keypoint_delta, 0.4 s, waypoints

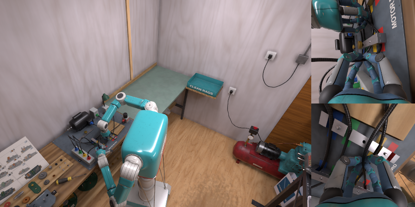R -401 1339 1044, 1 99 14, 66 10 -75, 10, tips 0 -12 122, 12 0 122, 0 12 123, -12 0 123. L -434 1306 906, -40 34 86, 79 59 14, 9, tips 0 11 123, 10 0 122, 0 -11 122, -12 0 123. Base. Camera 2226, 2 65 76, 100 -4 0

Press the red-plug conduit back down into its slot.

R505497497511501493495499507t500509496i486500493m500484492r516500492 L499500499493496499507506502t500490494i486500493m500514493r515500492
